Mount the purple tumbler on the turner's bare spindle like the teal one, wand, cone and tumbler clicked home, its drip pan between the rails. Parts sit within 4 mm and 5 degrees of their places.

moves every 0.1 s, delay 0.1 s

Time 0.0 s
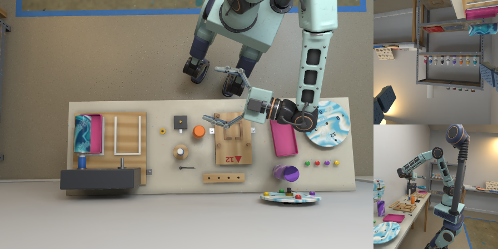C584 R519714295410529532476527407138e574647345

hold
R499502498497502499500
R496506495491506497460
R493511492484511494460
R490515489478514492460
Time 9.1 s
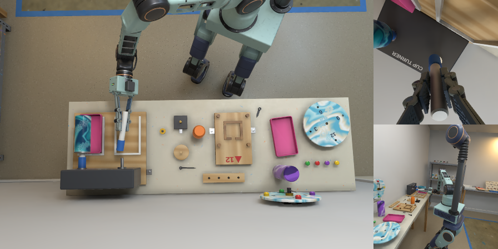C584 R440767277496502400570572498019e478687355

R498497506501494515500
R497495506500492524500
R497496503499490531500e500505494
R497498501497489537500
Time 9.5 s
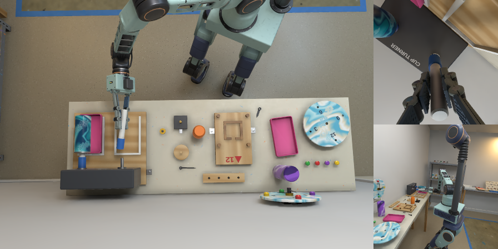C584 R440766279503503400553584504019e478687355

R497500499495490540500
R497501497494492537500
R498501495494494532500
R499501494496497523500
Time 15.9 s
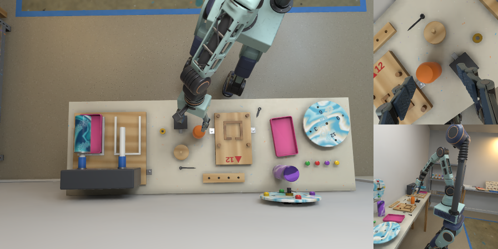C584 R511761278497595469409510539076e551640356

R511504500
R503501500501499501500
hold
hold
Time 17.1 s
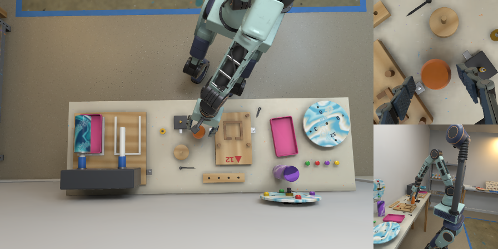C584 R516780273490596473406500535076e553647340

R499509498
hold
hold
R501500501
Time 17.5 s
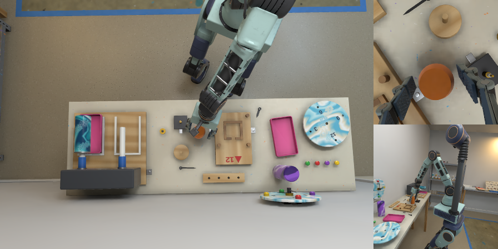C584 R515784271490596472406500535076e551649336

R501500501500500500460
R500500500500500500460
R500500500500500500460
R500501500500500500460
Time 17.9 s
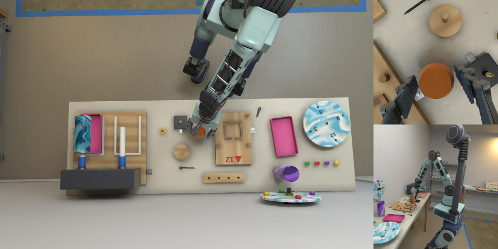C584 R515784271490596472406500535063e551649336

R500500500500500500460
R500500500500500500490
R500500500500500500490
R500500500500500500490
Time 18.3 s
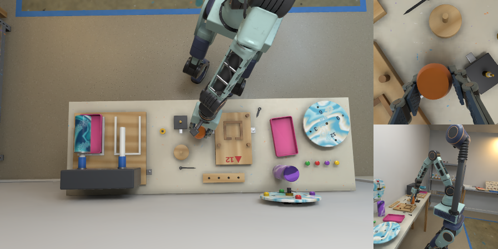C584 R515784271490596472406500535047e551649336

R500498500
R499489500500501499500
R497478500499503497500
R487475502495510490500e488490520
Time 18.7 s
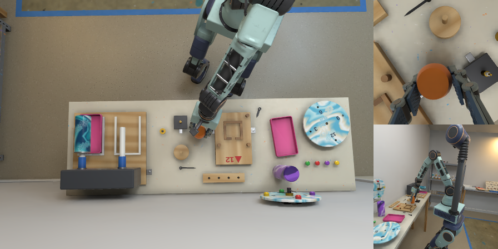C584 R515781272490596472407501536047e551648338

R475477506492519483500
R463480509490525477500
R456482511488527474500
R453486513486527474500
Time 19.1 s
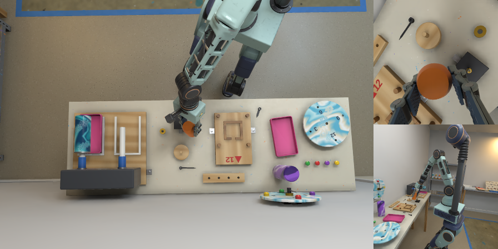C584 R503771275506592461425530559047e542645346

R452488515485526475500
R453492516485526476500
R454496517485526476500e461515499
R456499518484527477500
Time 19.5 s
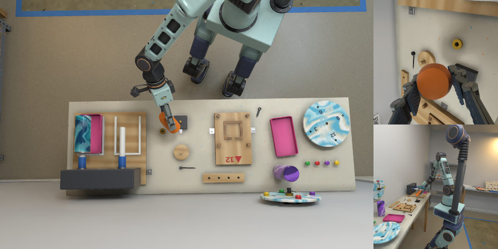C584 R483767281518575436469566569047e525648350

R457500518483527478500
R458500519483526478500
R459500518482526478500
R460500517482526479500
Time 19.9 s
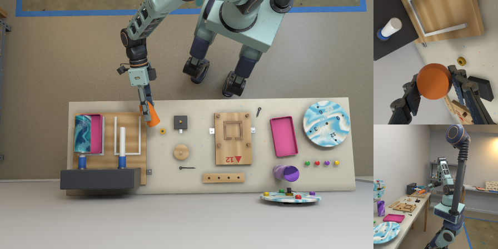C584 R464766290510550414520584551047e507656352

R461500515483525480500
R463501510484524481500
R467501504485521483500
R476501499488516488500
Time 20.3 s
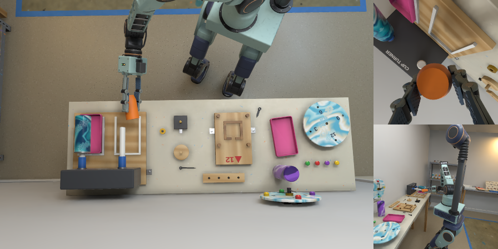C584 R448766296487526404557581515047e492667357

R485501497493510492500
R493501497497505496500
hold
hold
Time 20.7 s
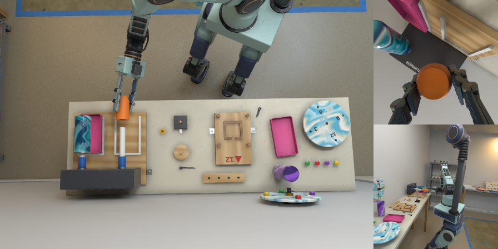C584 R441766295477518404566575499047e487671358

R501500500
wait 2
R501500492
R501500484
R501501482
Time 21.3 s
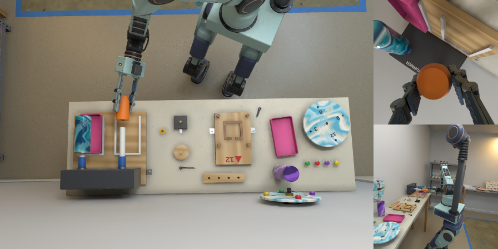C584 R442766294477518404566575499047e487671358

R500501485
R500500487500499500500
R500499485
R501500481
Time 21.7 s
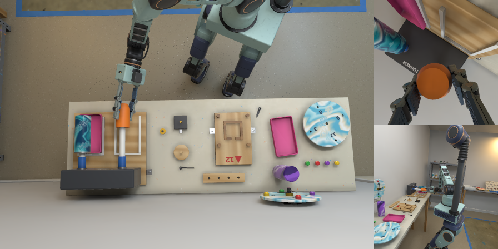C584 R442766287478518404566575499047e488672355

R501500479
R501500479
R501499480
R500499482
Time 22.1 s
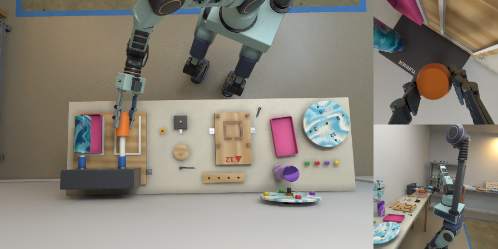C584 R442766278478519404566575500047e489673351

R500499484
R501499481
R501499476
hold
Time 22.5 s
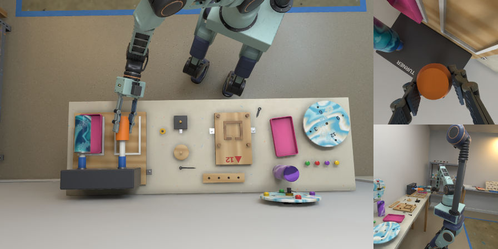C584 R441766275478519404566575500047e489673350

R501499477
hold
hold
R501499491
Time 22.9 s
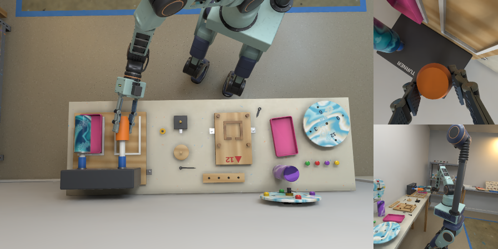C584 R441766275477519405566575499047e489673349

R501499503
R501499505e499500500
hold
hold
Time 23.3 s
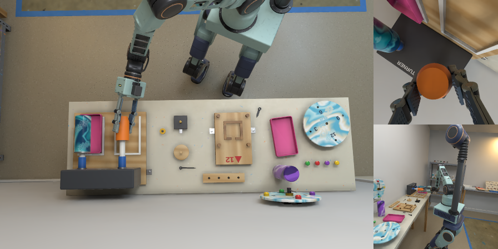C584 R441766275477519404566575499047e489673349

hold
R501499504500499500529
hold
hold
R500500502
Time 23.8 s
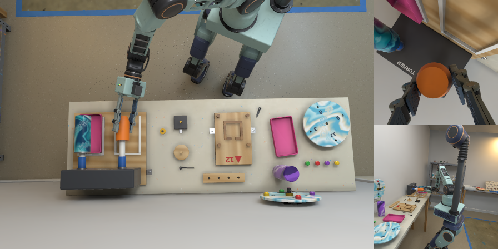C584 R442766276477519404566575499054e490672349

hold
hold
hold
hold
R506494509
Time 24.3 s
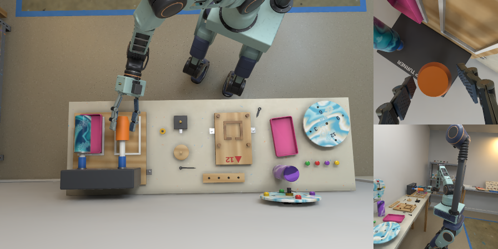C584 R442766277478519404566575499076e489672350

R514488518500499501500
R524483520502494504500
R533482514505488508508
R545483503509480513500
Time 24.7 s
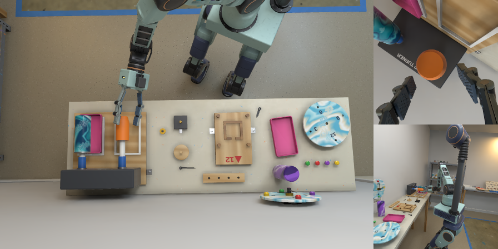C584 R448762282481520404564577503076e493667353

R556485492511474517500
R560488484511472518500
R560491480510472517500
R559492479510472517500
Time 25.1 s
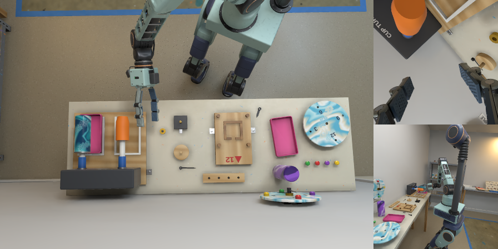C584 R470755280507533406539586533084e505656354

R558492478509473517500
R559493478508474517500
R559494478507475517500
R560494478507475518500
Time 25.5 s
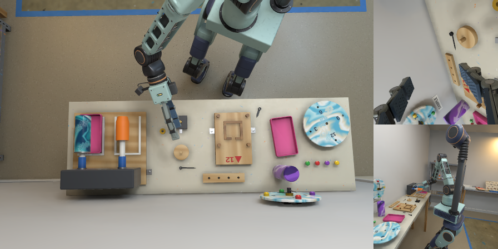C584 R495753270531551420499585553084e520648352

R559494479506475518500
R559494479505475518500
R558495480504477518500
R559495480503477518500
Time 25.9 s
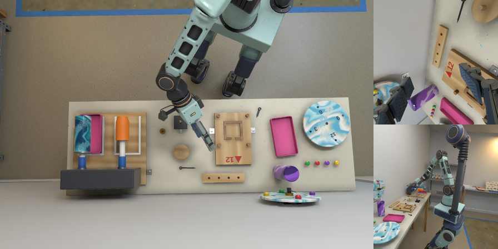C584 R521750261541568440457573553084e533644352

R559496481502477518500
R559497481501477518500
R560497482500478518500
R560498483499478518500
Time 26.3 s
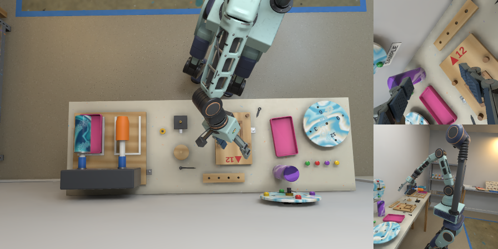C584 R547749252538582457423554534084e543643350

R561499483498478518500
R559500483497478518500
R559502484496478519500
R556505484495479519500
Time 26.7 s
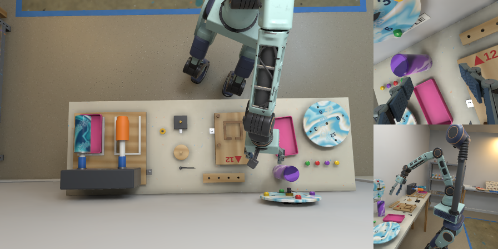C584 R572748244527590466405530505084e554645344

R550508484495481517500
R536508488497486513500
R522506492498491509500
R511503496498495504500
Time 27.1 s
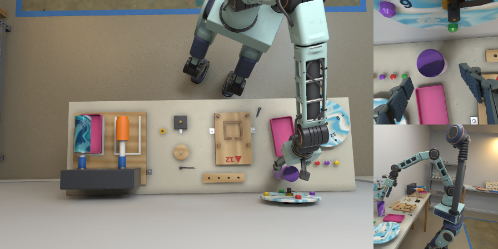C584 R593751237512594467403505477084e567650337

hold
hold
R499500501500500500500
hold
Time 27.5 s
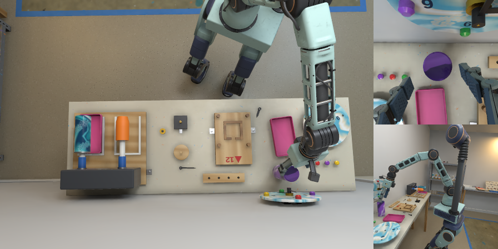C584 R596752236510594466404500473084e569651336

R500502500
R499511497
R500522494500499501500
R501530491
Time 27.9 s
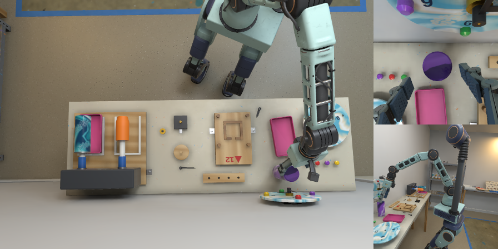C584 R596753236510594466404500473084e570651335

R503531490
R503526491
R503519493
R501510496
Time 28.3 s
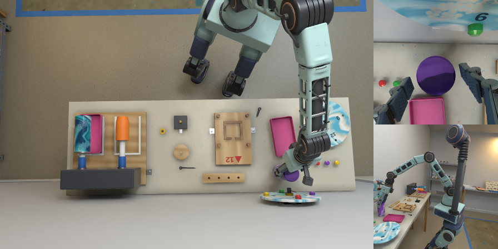C584 R597766231509594467404499472084e572657328

R500503499
hold
hold
R500500500500500500460
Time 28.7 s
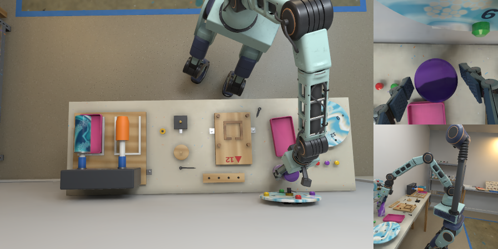C584 R597769230509594466404500472084e572659326

R500500500500500500460
R500500500500500500460
R500500500500500500460
R500500500500500500460
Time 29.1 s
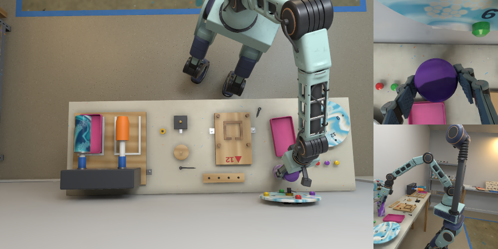C584 R597769230509594466404500472060e572658326

R500500500500500500490
R500500500500500500490
R500500500500500500490
R500498500
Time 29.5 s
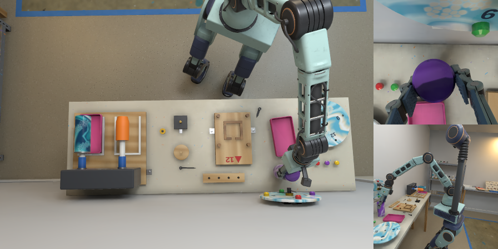C584 R597769230510594466404500472057e572658326

R499488501500500499500
R495476502500502496500
R481469508502509488500
R465468516505515480500e461479521
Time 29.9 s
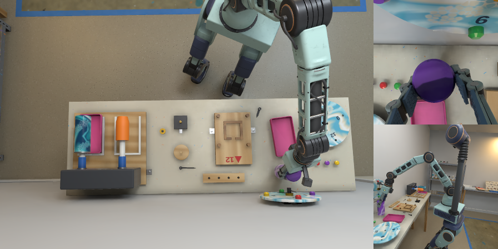C584 R596764231511593466404502473057e570656328

R452473522505518477500
R446480525505519478500
R443489528506519480500
R442496529506519481500
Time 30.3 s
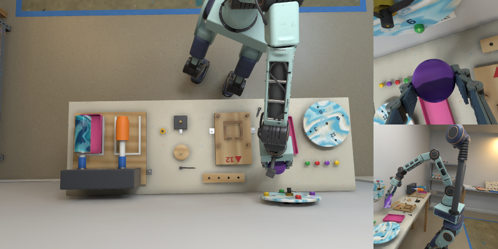C584 R578752240531589466405533498057e552647339

R443501530505518482500
R443504531504518483500
R444505532503519484500
R445506532503519484500
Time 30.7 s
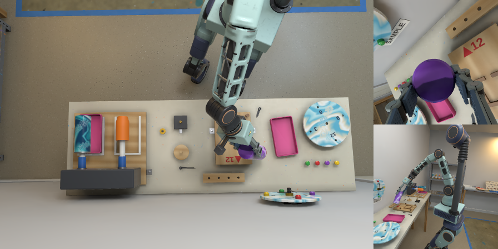C584 R553752253545580460421557525057e540644348

R445506533502519484500
R445507534501520484500
R447507535500520484500
R448507535499520485500e477505506
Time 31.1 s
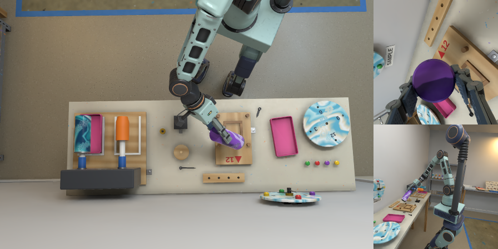C584 R530754268550569447449573546057e530644354

R447507536498521486500
R448507536498522486500
R447507537497523485500
R448507537496522485500
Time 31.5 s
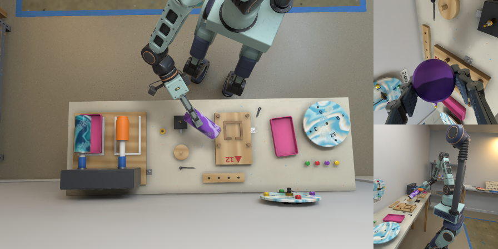C584 R507757284544555429483582554057e519647358

R448507538496523486500
R448507538496524487500
R448507537495524487500
R447507535494524486500
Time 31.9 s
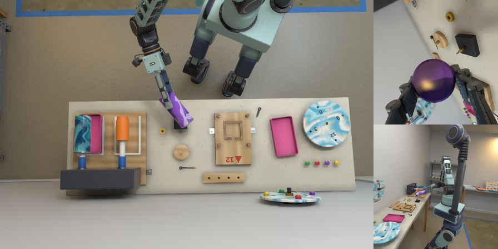C584 R484760301527542413519586547057e504653364

R445508532493525486500
R444508529493527487500
R444509521493527488500
R447509512493525489500
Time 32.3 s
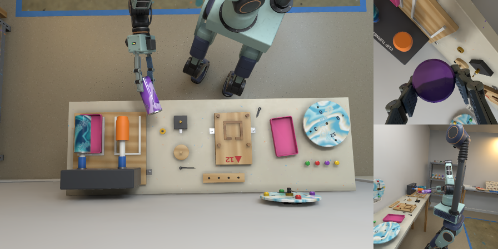C584 R461763316500529404551582524057e491662372

R459507503494519491500
R472504499496513494500
R487501498498507497500
hold
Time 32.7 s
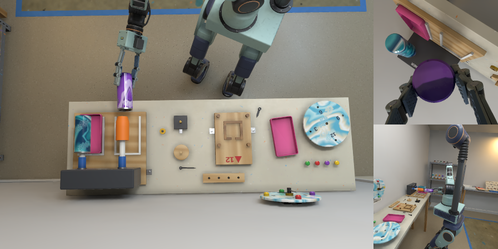C584 R442766319475521405566575500057e485669375

hold
hold
R500500500
hold
R500500495
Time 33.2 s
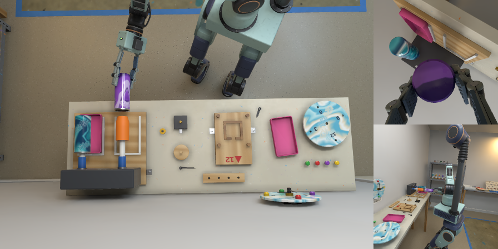C584 R441766319474521406566575498057e485668375

R501501487500499500500
R501501480
R501501478
R501500476
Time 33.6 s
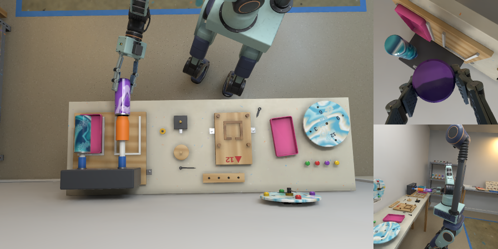C584 R441766313475521406566575499057e485669373

R501500474
R501499471
R501499466
R501499462
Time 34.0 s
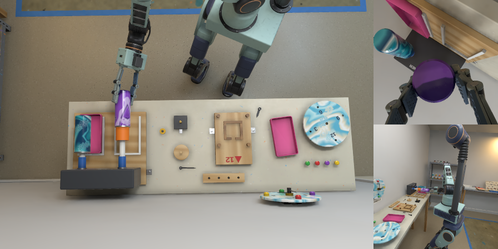C584 R441766301475521406566575499057e486669368

R501500461
R501499466
R501499473
R501499480
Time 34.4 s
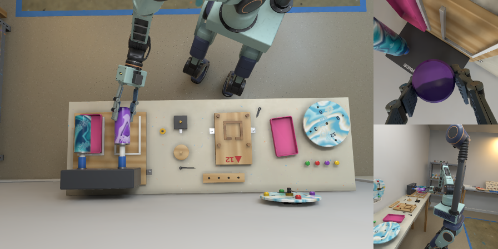C584 R441766285475521406566575499057e487670360

R500500485
R500500491500499501500
hold
R500499499
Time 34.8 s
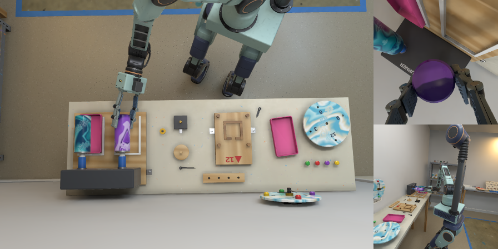C584 R441766280475521406566575500057e488670357

hold
hold
R500500499500500500512
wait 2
R500500500
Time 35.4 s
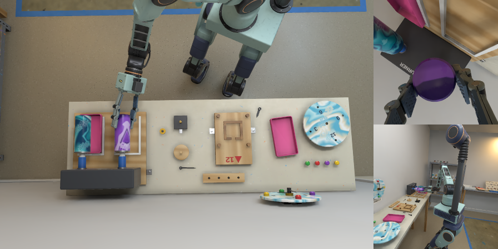C584 R441766279475521406566575500064e488670357

hold
hold
R500501509
R499501524
R499500534
